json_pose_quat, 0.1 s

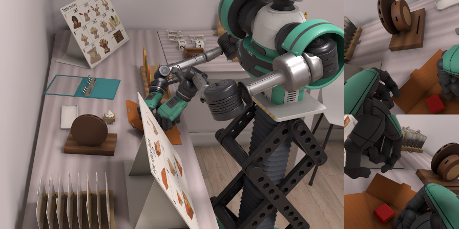R 335 -215 13, -2 40 -91, 83 52 21, 0, tips 21 44 80, 18 44 123, 6 35 76, -9 33 67, -21 34 61. L 322 -136 59, -9 -13 -99, -97 -20 11, 17, tips 17 -24 107, 17 -69 108, 6 -43 74, -10 -40 66, -21 -39 59. Base. Camera 902 1258 978, -34 -80 -50, -93 36 5
{"right": {"position": [0.335, -0.215, 0.013], "rotation": [0.105, -0.457, -0.865, -0.178], "gripper": 0.000, "thumb": [0.021, 0.044, 0.080], "index": [0.018, 0.044, 0.123], "middle": [0.006, 0.035, 0.076], "ring": [-0.009, 0.033, 0.067], "little": [-0.021, 0.034, 0.061]}, "left": {"position": [0.322, -0.136, 0.059], "rotation": [0.079, 0.774, -0.628, 0.008], "gripper": 0.017, "thumb": [0.017, -0.024, 0.107], "index": [0.017, -0.069, 0.108], "middle": [0.006, -0.043, 0.074], "ring": [-0.010, -0.040, 0.066], "little": [-0.021, -0.039, 0.059]}, "base": [0.000, 0.000, 0.000]}

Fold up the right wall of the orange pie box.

{"right": {"position": [0.332, -0.217, -0.001], "rotation": [0.108, -0.458, -0.866, -0.171], "index": [0.017, 0.047, 0.124]}, "left": {"position": [0.314, -0.135, 0.059], "rotation": [0.052, 0.729, -0.682, 0.007], "index": [0.016, -0.069, 0.108], "middle": [0.006, -0.044, 0.074], "ring": [-0.010, -0.040, 0.067]}}
